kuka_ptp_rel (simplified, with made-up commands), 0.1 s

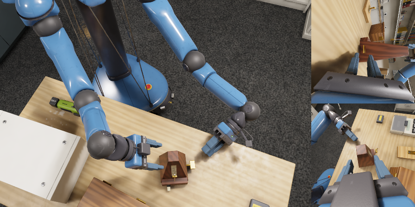R joints -6 69 64 38 -109 -44, 733 -15 221, 22 61 -76, 94 -33 0, 64. L joints 15 54 47 70 -92 169, 752 180 58, 27 -90 -34, -26 -41 87, 27. Torso joints 391. Camera 943 -50 1062, -42 11 -90, 39 92 -7

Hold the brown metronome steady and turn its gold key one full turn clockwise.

R: PTP_REL {A1 -0.73, A2 0.03, A3 -1.29, A4 -0.46, A5 1.23, A6 -0.49}
L: PTP_REL {A1 -1.03, A2 0.96, A3 -2.40, A4 -0.10, A5 0.83, A6 0.00}
